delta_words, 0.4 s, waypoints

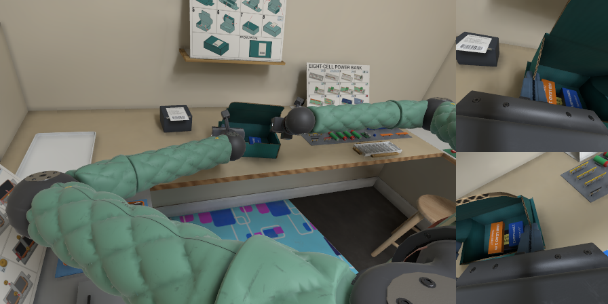R 260 479 903, -5 61 79, 100 3 4, 2. L 54 496 904, -9 23 97, 100 -2 9, 2. Base. Camera 600, 7 56 83, 99 -13 0

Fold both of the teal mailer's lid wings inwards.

R right 1 down 5 near 2 tipaway 2 close 2 L right 1 down 4 near 2 tipaway 2 close 2 B500500500
